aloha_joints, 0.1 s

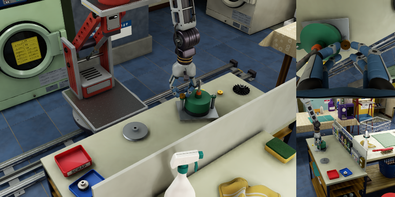R joints 1 62 100 0 19 122, 729 -13 97, 0 0 -100, -55 -84 0, 23, tips 18 -19 147, 18 20 147, -18 18 147, -18 -20 146. Torso joints 565. Base. Camera 1536 -772 911, -64 46 -61, 58 81 0
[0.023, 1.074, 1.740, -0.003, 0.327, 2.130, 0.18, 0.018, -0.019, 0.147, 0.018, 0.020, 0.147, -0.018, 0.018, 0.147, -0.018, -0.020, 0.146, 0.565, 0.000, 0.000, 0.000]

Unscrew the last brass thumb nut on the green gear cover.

[0.023, 1.074, 1.740, -0.004, 0.327, 2.158, 0.16, 0.019, -0.019, 0.146, 0.018, 0.019, 0.147, -0.018, 0.015, 0.147, -0.018, -0.016, 0.146, 0.565, 0.000, 0.000, 0.000]
